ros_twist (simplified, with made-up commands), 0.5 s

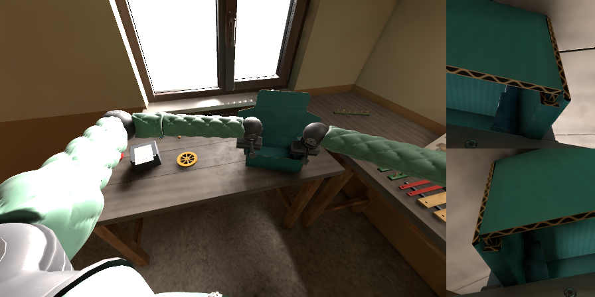R 789 -157 26, 33 4 -94, -14 99 -1, 9. L 755 86 23, 32 5 -95, -14 99 0, 9. Base. Head 17 42. Camera 137 24 604, 71 22 -67, 29 -96 0

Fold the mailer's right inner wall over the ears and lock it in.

right_twist: {linear: {x: 0.002, y: -0.001, z: 0.031}, angular: {x: 0.01, y: -0.02, z: 0.00}}
right_gripper: {position: 0.030}
left_twist: {linear: {x: 0.002, y: 0.000, z: 0.032}, angular: {x: 0.01, y: 0.00, z: 0.01}}
left_gripper: {position: 0.030}
cmd_vel: {linear: {x: 0.000, y: 0.000}, angular: {z: 0.000}}
head: {pan: 0.00, tilt: 0.00}
